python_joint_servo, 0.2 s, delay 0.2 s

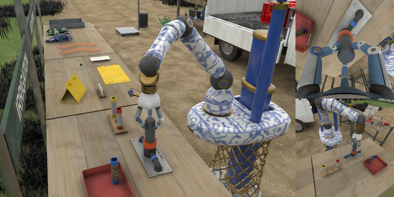R joints 21 36 63 94 -33 71 -139, 492 180 160, 0 0 -100, -99 -14 0, 35, tips 0 -22 146, 24 13 145, -24 14 145. Torso joints 466. Base. Camera 764 1033 743, -26 -85 -46, -95 30 0
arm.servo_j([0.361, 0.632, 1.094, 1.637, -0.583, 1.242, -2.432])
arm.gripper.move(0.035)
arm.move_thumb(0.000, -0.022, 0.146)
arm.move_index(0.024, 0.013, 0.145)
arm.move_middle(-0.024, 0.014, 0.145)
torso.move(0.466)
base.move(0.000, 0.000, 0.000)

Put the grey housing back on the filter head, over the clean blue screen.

arm.servo_j([0.363, 0.632, 1.093, 1.645, -0.584, 1.234, -2.430])
arm.gripper.move(0.061)
arm.move_thumb(0.000, -0.034, 0.144)
arm.move_index(0.036, 0.021, 0.147)
arm.move_middle(-0.038, 0.022, 0.147)
